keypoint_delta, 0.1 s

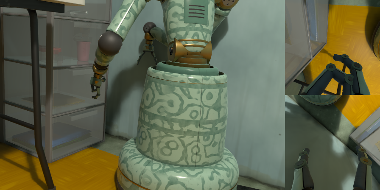R 37 160 1521, 0 100 0, -98 0 -21, 83, tips 0 -50 96, 0 49 97. L -206 312 1330, -23 97 7, 84 24 -49, 0, tips 0 6 88, 0 12 36. Camera 627, 2 21 98, 100 -8 0

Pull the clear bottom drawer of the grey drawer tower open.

R500500500500500500500500500 L493549502469492501481490512t500498499i500487482
